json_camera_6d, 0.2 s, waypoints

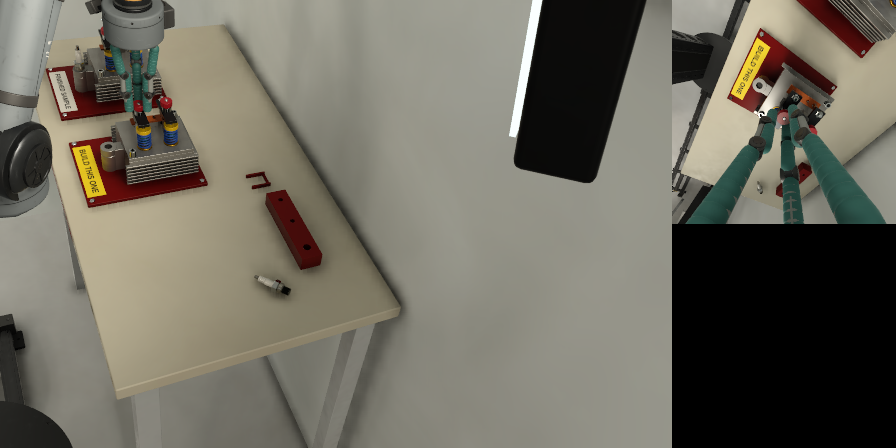R -367 -227 1301, -15 70 70, -19 -71 67, 21. Base. Camera 1808, 15 -70 -70
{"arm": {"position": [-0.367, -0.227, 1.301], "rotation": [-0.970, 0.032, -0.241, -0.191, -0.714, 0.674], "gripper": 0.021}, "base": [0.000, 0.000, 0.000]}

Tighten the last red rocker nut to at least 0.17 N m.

{"arm": {"position": [-0.366, -0.227, 1.301], "rotation": [-0.950, -0.297, 0.092, 0.272, -0.651, 0.709], "gripper": 0.017}, "base": [0.000, 0.000, 0.000]}
